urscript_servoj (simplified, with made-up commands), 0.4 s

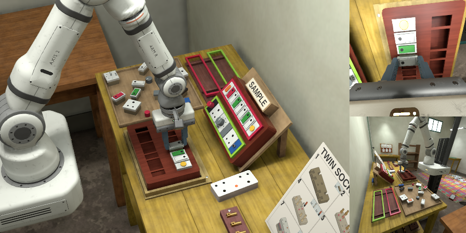R joints -4 31 129 0 20 94, 457 29 74, 0 0 -100, -100 -1 0, 42. Torso joints 537. Base. Camera 177 -1162 1225, 18 74 -65, 96 -28 -6
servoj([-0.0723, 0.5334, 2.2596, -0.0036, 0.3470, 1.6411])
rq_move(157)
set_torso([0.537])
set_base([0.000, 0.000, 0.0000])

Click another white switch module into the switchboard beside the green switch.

servoj([-0.0721, 0.5891, 2.2519, -0.0029, 0.3011, 1.6405])
rq_move(180)
set_base([0.000, 0.000, -0.0003])
